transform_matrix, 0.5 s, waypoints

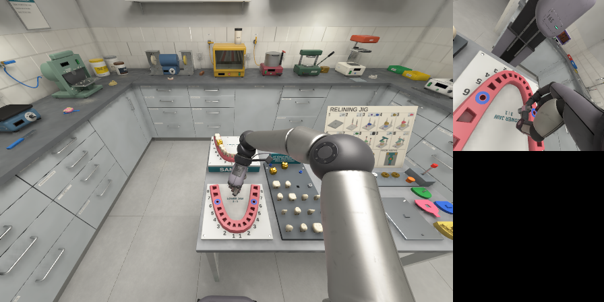R 463 -38 63, 0 0 -100, -88 47 0, 4, tips 14 26 90, 15 48 91, 5 38 53, -9 36 47. Base. Camera 135 0 567, 74 1 -67, 2 -100 0
matrix: -0.474 -0.880 0.002 0.463 -0.880 0.474 0.000 -0.038 -0.001 -0.002 -1.000 0.063; gripper: 0.004; thumb: 0.014 0.026 0.090; index: 0.015 0.048 0.091; middle: 0.005 0.038 0.053; ring: -0.009 0.036 0.047
base: 0.000 0.000 0.000

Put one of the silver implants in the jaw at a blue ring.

matrix: 0.177 -0.984 0.001 0.440 -0.984 -0.177 -0.001 0.048 0.002 0.000 -1.000 0.036; gripper: 0.000; thumb: 0.015 0.033 0.087; index: 0.016 0.041 0.088
